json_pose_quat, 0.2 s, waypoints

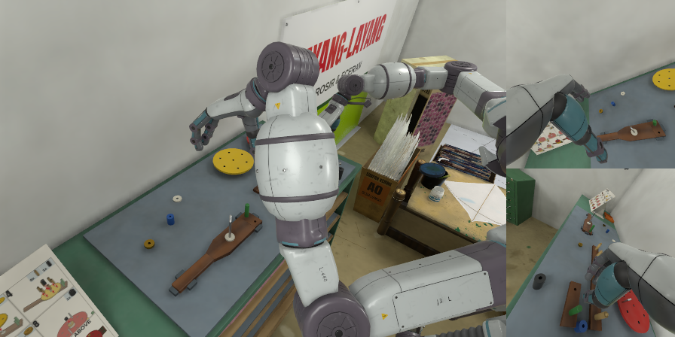R 627 -334 952, 3 5 -100, 46 89 6, 23, tips 21 36 153, 33 80 154, 9 80 155. L 758 266 1248, 0 0 -100, -100 0 0, 119, tips 21 14 152, 30 -130 154, 6 -130 154. Base. Camera 499 808 1677, 27 -73 -63, -92 -39 7
{"right": {"position": [0.627, -0.334, 0.952], "rotation": [0.011, 0.238, 0.971, 0.026], "gripper": 0.023, "thumb": [0.021, 0.036, 0.153], "index": [0.033, 0.080, 0.154], "middle": [0.009, 0.080, 0.155]}, "left": {"position": [0.758, 0.266, 1.248], "rotation": [0.001, 0.707, -0.707, 0.001], "gripper": 0.119, "thumb": [0.021, 0.014, 0.152], "index": [0.030, -0.130, 0.154], "middle": [0.006, -0.130, 0.154]}, "base": [0.000, 0.000, 0.000]}

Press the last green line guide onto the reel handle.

{"right": {"position": [0.618, -0.365, 0.946], "rotation": [0.003, 0.213, 0.977, 0.022], "middle": [0.009, 0.080, 0.154]}, "left": {"position": [0.759, 0.266, 1.248], "thumb": [0.021, 0.013, 0.152]}}
